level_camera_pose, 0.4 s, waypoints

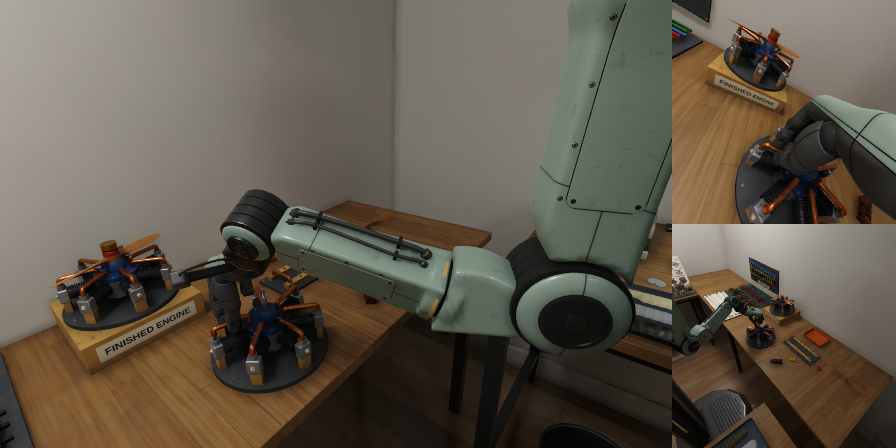R -206 378 509, -9 99 5, -51 -9 85, 3, tips 19 43 149, 31 64 151, 8 66 150, -13 51 68. Base. Camera 475, -2 38 93, 100 5 0
R449594377491599505449491585003t500500500i500500500m500500500r500500500 B500500500

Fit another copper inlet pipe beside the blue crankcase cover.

R449596377491599505449491585000t504523492i497487495m499491495r500499500
